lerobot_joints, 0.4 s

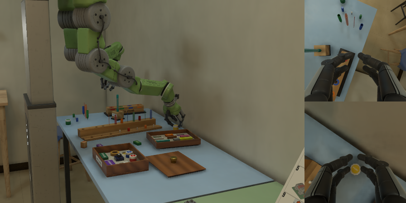R joints -24 -2 52 28 25 -53 84, 599 69 45, 45 35 -82, 61 -79 0, 10, tips 18 -13 147, 18 13 147, -18 21 149, -18 -20 149. L joints 48 10 55 35 104 151 -5, 344 562 171, -31 -4 -95, -32 95 6, 11, tips 18 13 147, 18 -14 147, -18 -26 147, -18 28 147. Torso joints 767. Base. Camera -256 -1609 572, 38 90 -21, 92 -39 1
{"right_j1.pos": -23.7, "right_j2.pos": -1.6, "right_j3.pos": 52.1, "right_j4.pos": 28.3, "right_j5.pos": 25.1, "right_j6.pos": -52.5, "right_j7.pos": 84.2, "right_grip.pos": 8, "right_thumb_x.pos": 18.4, "right_thumb_y.pos": -12.9, "right_thumb_z.pos": 146.7, "right_index_x.pos": 18.4, "right_index_y.pos": 13.1, "right_index_z.pos": 146.8, "right_middle_x.pos": -18.4, "right_middle_y.pos": 20.5, "right_middle_z.pos": 148.9, "right_ring_x.pos": -18.4, "right_ring_y.pos": -20.3, "right_ring_z.pos": 148.8, "left_j1.pos": 47.7, "left_j2.pos": 10.3, "left_j3.pos": 55.1, "left_j4.pos": 35.1, "left_j5.pos": 104.3, "left_j6.pos": 151.4, "left_j7.pos": -5.2, "left_grip.pos": 9, "left_thumb_x.pos": 18.4, "left_thumb_y.pos": 13.2, "left_thumb_z.pos": 146.7, "left_index_x.pos": 18.4, "left_index_y.pos": -14.2, "left_index_z.pos": 146.9, "left_middle_x.pos": -18.4, "left_middle_y.pos": -26.0, "left_middle_z.pos": 146.6, "left_ring_x.pos": -18.4, "left_ring_y.pos": 27.8, "left_ring_z.pos": 147.1, "t1.pos": 767.5, "forward.pos": 0.0, "left.pos": 0.0, "turn_left.pos": 0.0}

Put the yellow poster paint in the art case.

{"right_j1.pos": -14.6, "right_j2.pos": -16.1, "right_j3.pos": 65.1, "right_j4.pos": 38.1, "right_j5.pos": 33.3, "right_j6.pos": -62.7, "right_j7.pos": 75.9, "right_grip.pos": 8, "right_thumb_x.pos": 18.4, "right_thumb_y.pos": -12.8, "right_thumb_z.pos": 146.7, "right_index_x.pos": 18.4, "right_index_y.pos": 13.7, "right_index_z.pos": 146.8, "right_middle_x.pos": -18.4, "right_middle_y.pos": 8.8, "right_middle_z.pos": 145.7, "right_ring_x.pos": -18.4, "right_ring_y.pos": -8.0, "right_ring_z.pos": 145.2, "left_j1.pos": 47.7, "left_j2.pos": 10.2, "left_j3.pos": 55.3, "left_j4.pos": 35.1, "left_j5.pos": 104.2, "left_j6.pos": 151.5, "left_j7.pos": -5.3, "left_grip.pos": 9, "left_thumb_x.pos": 18.4, "left_thumb_y.pos": 12.5, "left_thumb_z.pos": 147.1, "left_index_x.pos": 18.4, "left_index_y.pos": -14.0, "left_index_z.pos": 146.8, "left_middle_x.pos": -18.4, "left_middle_y.pos": -26.1, "left_middle_z.pos": 146.6, "left_ring_x.pos": -18.4, "left_ring_y.pos": 27.3, "left_ring_z.pos": 147.7, "t1.pos": 767.5, "forward.pos": 0.0, "left.pos": 0.0, "turn_left.pos": 0.0}
